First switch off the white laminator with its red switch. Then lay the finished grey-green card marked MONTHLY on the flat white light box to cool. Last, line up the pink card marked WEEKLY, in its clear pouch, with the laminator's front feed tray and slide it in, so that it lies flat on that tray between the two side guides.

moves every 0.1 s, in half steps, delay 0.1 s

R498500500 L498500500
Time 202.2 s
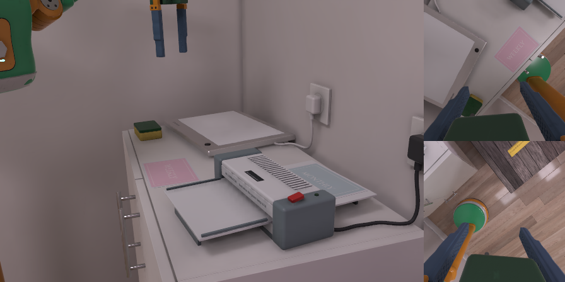C519 R418506340499600500451499413080e371462348 L477527487500600499451499413080e434477513

hold
hold
hold
hold
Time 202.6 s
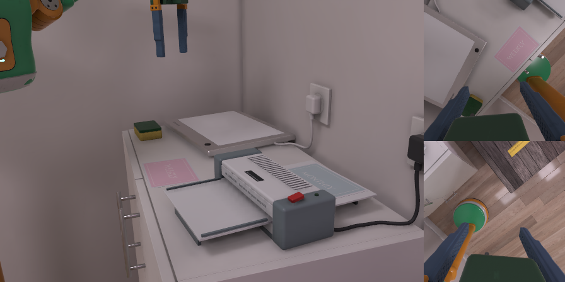C519 R418506340499600500451499413080e371462348 L477527487500600499451499413080e434477513

R496500499
hold
hold
hold
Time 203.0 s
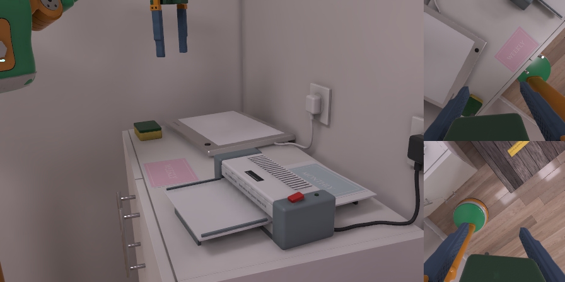C519 R418506340499600500451499413080e371462348 L477527487500600499451499413080e434477513

hold
hold
hold
hold
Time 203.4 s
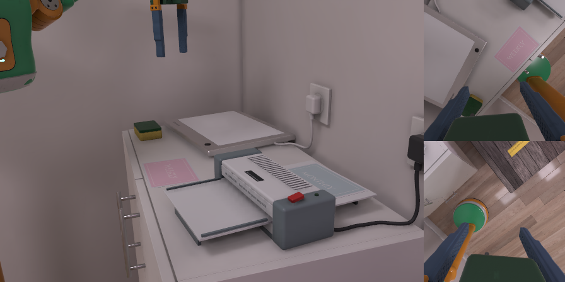C519 R418506340499600500451499413080e371462348 L477527487500600499451499413080e434477513

hold
hold
hold
hold
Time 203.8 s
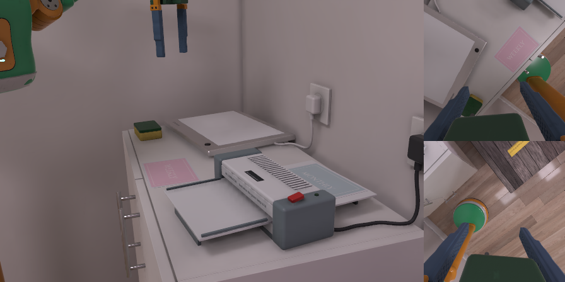C519 R418506340499600500451499413080e371462348 L477527487500600499451499413080e434477513

hold
hold
hold
hold
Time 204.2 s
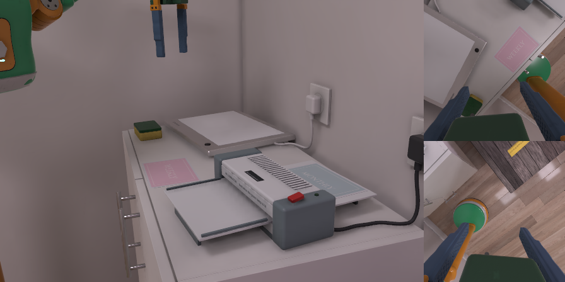C519 R418506340499600500451499413080e371462348 L477527487500600499451499413080e434477513

hold
hold
hold
hold
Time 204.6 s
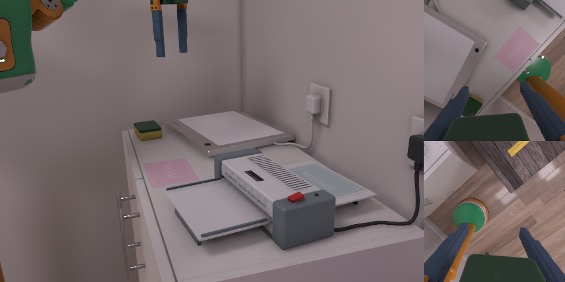C519 R418506340499600500451499413080e371462348 L477527487500600499451499413080e434477513

hold
hold
hold
hold
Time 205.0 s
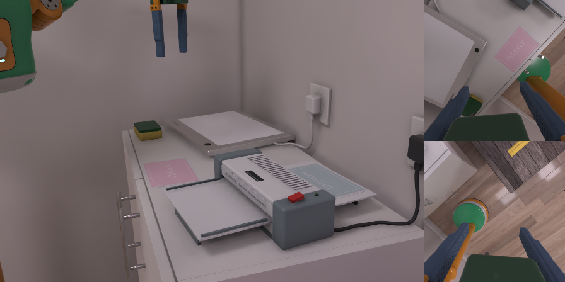C519 R418506340499600500451499413080e371462348 L477527487500600499451499413080e434477513

hold
hold
hold
hold
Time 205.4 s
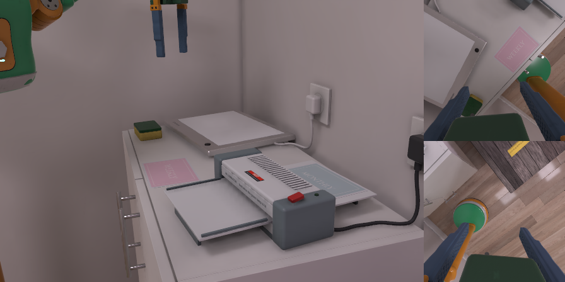C519 R418506340499600500451499413080e371462348 L477527487500600499451499413080e434477513

hold
hold
hold
hold
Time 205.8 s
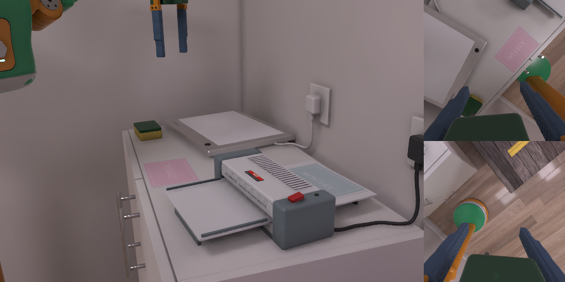C519 R418506340499600500451499413080e371462348 L477527487500600499451499413080e434477513

hold
hold
hold
hold
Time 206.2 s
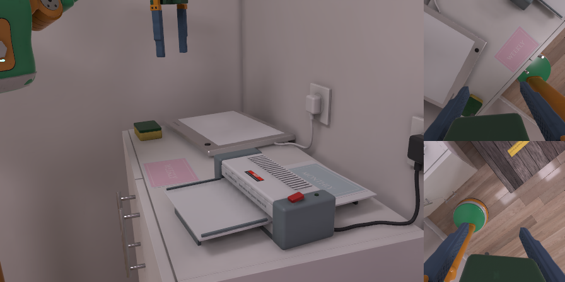C519 R418506340499600500451499413080e371462348 L477527487500600499451499413080e434477513

hold
hold
hold
hold
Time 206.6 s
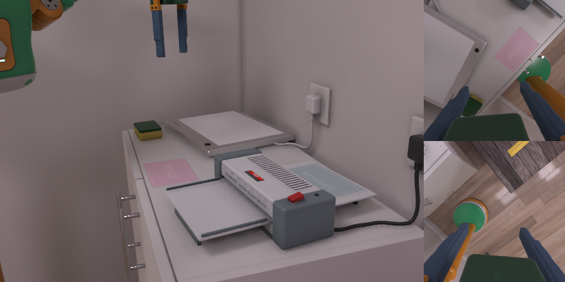C519 R418506340499600500451499413080e371462348 L477527487500600499451499413080e434477513

hold
hold
hold
hold
